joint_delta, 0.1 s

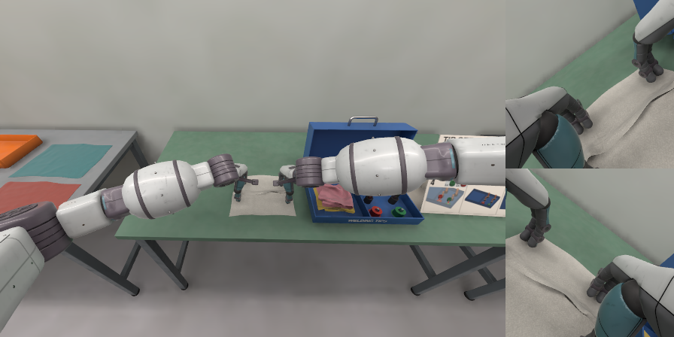R joints 110 44 -117 109 -145 54 -94, 710 -138 22, 0 -1 -100, 100 9 0, 70, tips 22 12 153, 30 103 154, 6 103 155. L joints 78 38 -76 107 29 -71 63, 719 52 24, 1 0 -100, -99 14 -1, 71, tips 21 -12 153, 30 -104 154, 6 -103 155. Torso joints 480. Base. Head 0 44. Camera 198 0 646, 72 0 -69, 0 -100 0

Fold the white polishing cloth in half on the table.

R497499500498496499502501t500500500i500500500m500500500 L497498499497497503500499t500500500i500500500m500500499 B500500500
